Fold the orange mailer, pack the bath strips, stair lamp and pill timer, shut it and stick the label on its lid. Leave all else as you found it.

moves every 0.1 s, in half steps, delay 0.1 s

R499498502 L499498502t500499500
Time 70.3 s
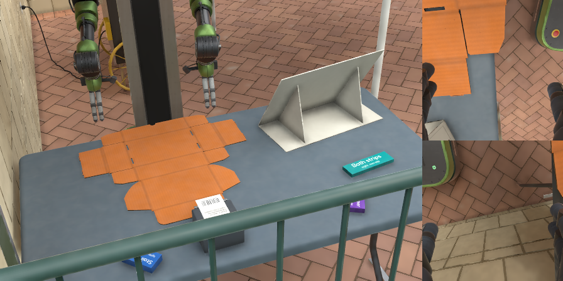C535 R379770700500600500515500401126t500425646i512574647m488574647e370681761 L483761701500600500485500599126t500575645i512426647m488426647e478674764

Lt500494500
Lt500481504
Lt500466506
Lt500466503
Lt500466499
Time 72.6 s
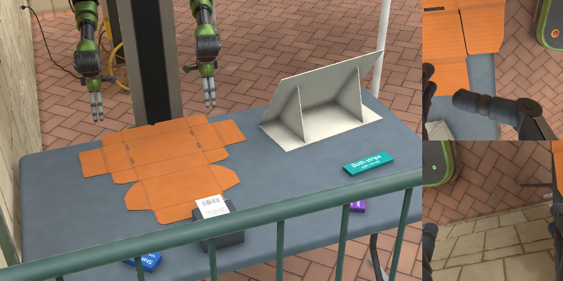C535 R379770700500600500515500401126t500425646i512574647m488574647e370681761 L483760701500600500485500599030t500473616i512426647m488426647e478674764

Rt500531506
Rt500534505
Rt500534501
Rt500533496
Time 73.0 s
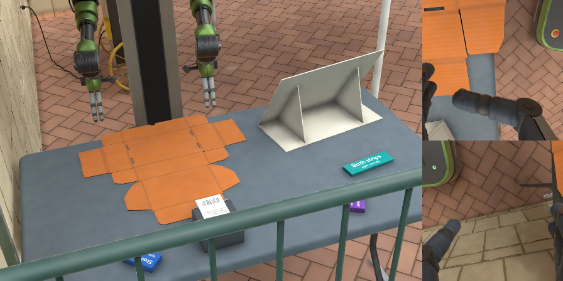C535 R379770700500600500515500401100t500457651i512574647m488574647e370681761 L483760701500600500485500599030t500473616i512426647m488426647e478674764

Rt500532493
Rt500531489
Rt500529486
Rt500527483
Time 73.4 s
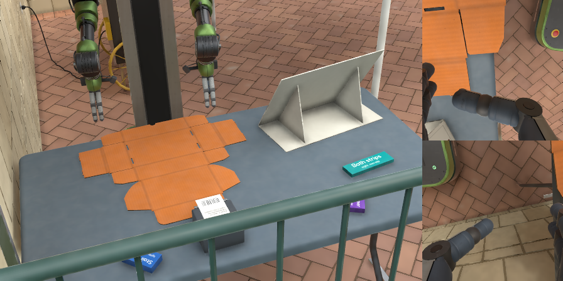C535 R379770700500600500515500401060t500497642i512574647m488574647e370681761 L483760701500600500485500599030t500473616i512426647m488426647e478674764

Rt500524480
Rt500517481
hold
hold
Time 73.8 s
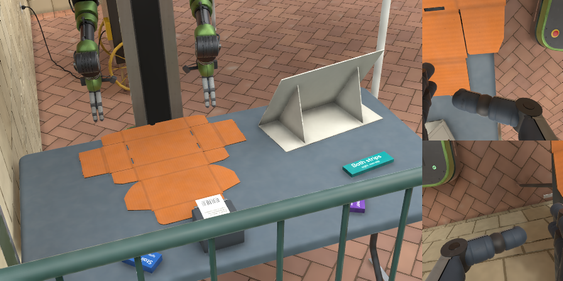C535 R379770700500600500515500401032t500525619i512574647m488574647e370681761 L483760701500600500485500599030t500473616i512426647m488426647e478674764

hold
hold
R500498504
hold
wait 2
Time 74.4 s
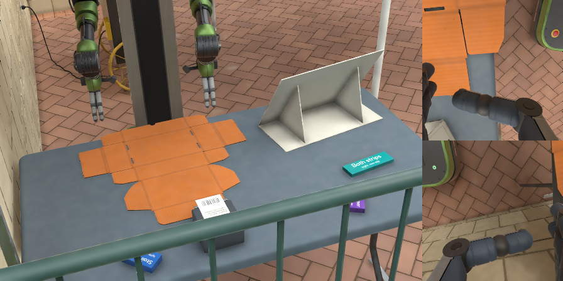C535 R379770700500600500515500401030t500527616i512574647m488574647e370681762 L483760701500600500485500599030t500473616i512426647m488426647e478674764

R498482464482474506500 L518490477497530492500
R497464425465448511500 L538480451494560482500
R495452395455426518500 L553472431492584477500
R496450387457416523500 L557470427494592473500
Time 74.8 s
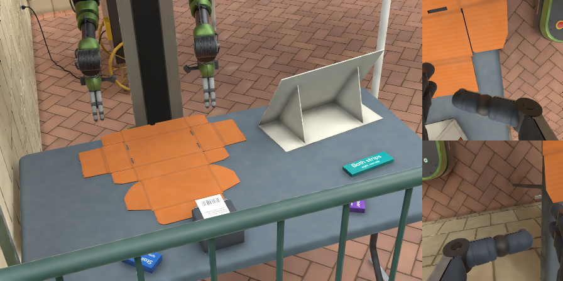C535 R379767695498600492527493404030t500527616i512574647m488574647e371681763 L485759697504600498499502600030t500473616i512426647m488426647e477672761

R496450387462410527500 L557470427494594473500
R495448389468408530500 L559468427492594473500
R494450393474408535500 L559468427492594473500
R495450394479408539500 L559468427492594473500
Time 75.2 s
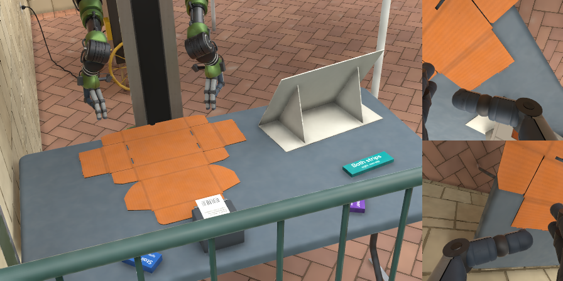C535 R378759675495595468571480432030t500527616i512574647m488574647e373681762 L495755684515598489551502586030t500473616i512426647m488426647e476668756

R495452395484410543500 L560470426492594473500
R495454395489410547500 L560470426490594472500
R496454398493412551500 L562470426490594472500
R497456401495414557500 L559472432491588475500
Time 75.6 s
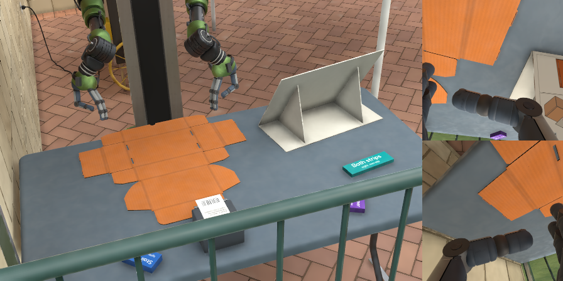C535 R377751656494589456598496480030t500527616i512574647m488574647e375679758 L506750671519595475588494547030t500473616i512426647m488426647e476670759

R497456401498416560500 L542478453493564482500
R498460408501424559500 L523488477
R497470436501446544500
R499484467
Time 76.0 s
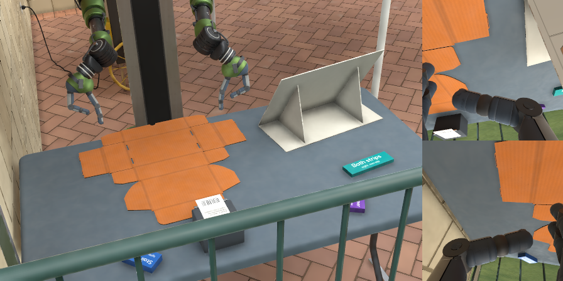C535 R376744639488586451592529527030t500527616i512574647m488574647e377675751 L513746661518592465598485509030t500473616i512426647m488426647e478673762

hold
L498498504498500499500
hold
R498498504
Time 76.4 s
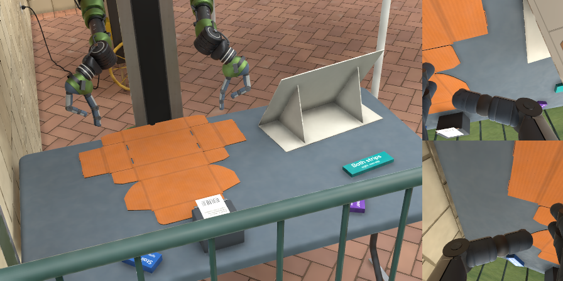C535 R376742634485585449584538539030t500527616i512574647m488574647e378673749 L514746661518591464598484508030t500473616i512426647m488426647e478673763

L499498502 B503497502
B511490509
B522479518
B532470526
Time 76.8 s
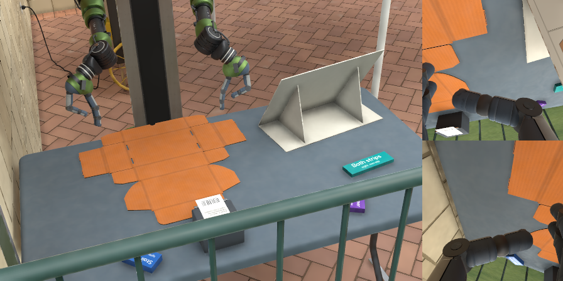C535 R377742633486585449584538539030t500527616i512574647m488574647e377674746 L514746661518591463598484509030t500473616i512426647m488426647e478673762

B539465530
B540464532
B537466530
L502496508500500500500 B530472525
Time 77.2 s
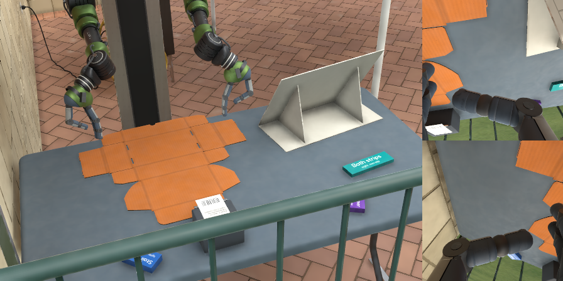C535 R382743611490585448580537547030t500527616i512574647m488574647e373673725 L516746651522591465597484518030t500473616i512426647m488426647e471673749

B520482516
B509493507
hold
hold
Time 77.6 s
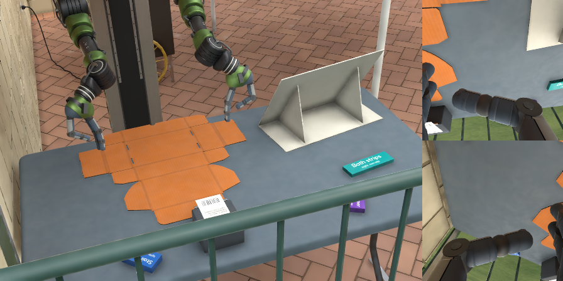C535 R386743598493585448578537551030t500527616i512574647m488574647e371674713 L518746645524591467596484523030t500473616i512426647m488426647e468674742

hold
hold
hold
hold
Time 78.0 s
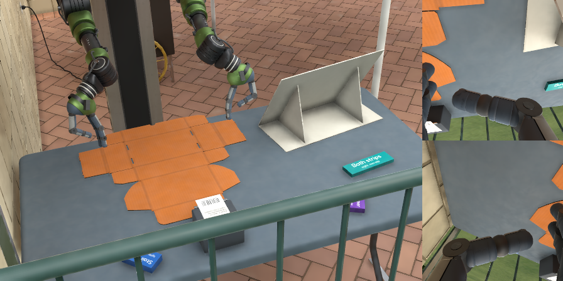C535 R387742600493585447578538551030t500527616i512574647m488574647e371674713 L519746647523591466596484523030t500473616i512426647m488426647e468673742

hold
hold
L501496506
hold
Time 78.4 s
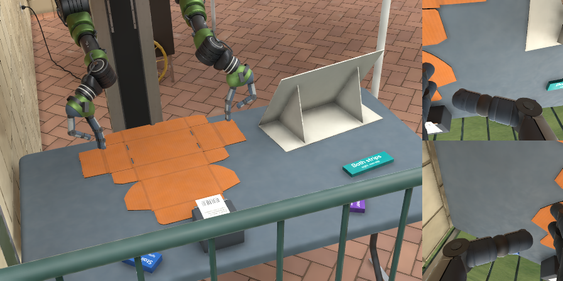C535 R387742599493585448578538551030t500527616i512574647m488574647e371674713 L518746646523591467596484523030t500473616i512426647m488426647e468673742

hold
hold
hold
R498506503e502504497 L498506503e500504496
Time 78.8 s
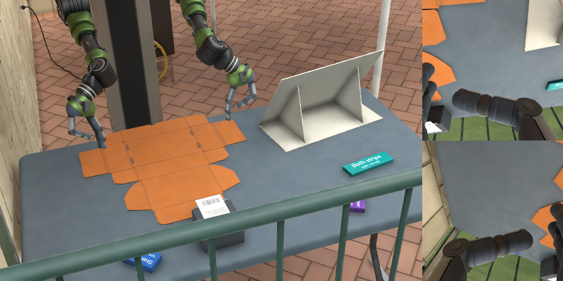C535 R387742599493585448578538551030t500527616i512574647m488574647e371674713 L519746646523591467596484523030t500473616i512426647m488426647e468673742

R500520504e502518497 L498520503e500518496
R500538504e501534494 L500538504e501534494
R499554502e504542490 L499554502e504542490
R500560500e505546489 L500560500e504546490
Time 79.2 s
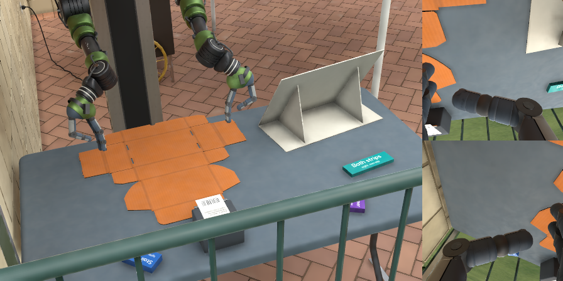C535 R387746600493585448578538551030t500527616i512574647m488574647e371676713 L518749646523591467596484523030t500473616i512426647m488426647e468676742

R500560500e504548490 L499560502e503548492
R499554502e501550494 L499554502e501550494
R498550503e502550497 L501550503e501550494
R498548503e502550497 L501548503e501550494
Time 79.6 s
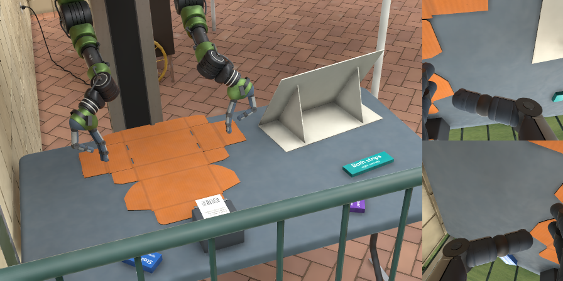C535 R387756599493585448578538551030t500527616i512574647m488574647e371685712 L519760646523591467596484523030t500473616i512426647m488426647e469684741

R498546503e501552498 L501544503e502552497
R499534502e500548500 L499532502e500548500
hold
hold
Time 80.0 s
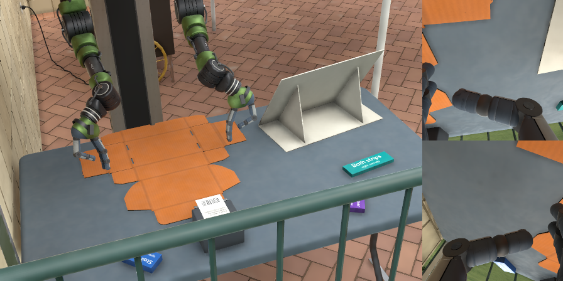C535 R387764599493585448578538551030t500527616i512574647m488574647e371694712 L519768646523591467596484523030t500473616i512426647m488426647e469693741

L498500503
hold
hold
hold
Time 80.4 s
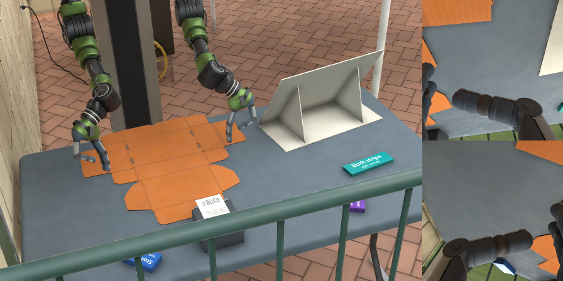C535 R387765599493585448578538551030t500527616i512574647m488574647e371696713 L519768646523591467596484523030t500473616i512426647m488426647e468695742

R501502510 L501504510
R502508520 L501512517
R501522522 L498524518
R502532515 L497532512
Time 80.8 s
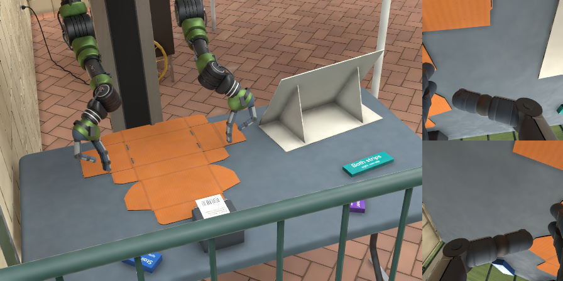C535 R387766601493585448578538551030t500527616i512574647m488574647e371697714 L519770648523591467596484523030t500473616i512426647m488426647e468696743

R503540511 L496538507
R504540509 L492540505
R507528516 L485528509
R509514524 L478514517
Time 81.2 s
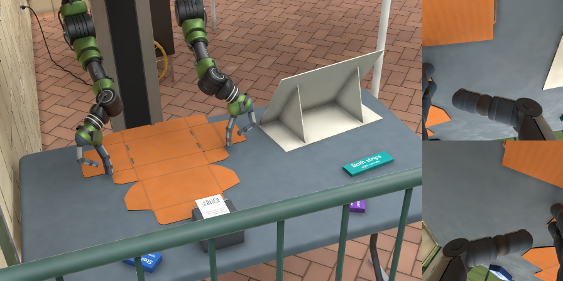C535 R387772602493585448578538551030t500527616i512574647m488574647e372696713 L518776649523591467596484523030t500473616i512426647m488426647e468695742

R500502538 L476502527
R492498547 L480498540
R485498554 L483498546
R484498556i500501500 L484498549
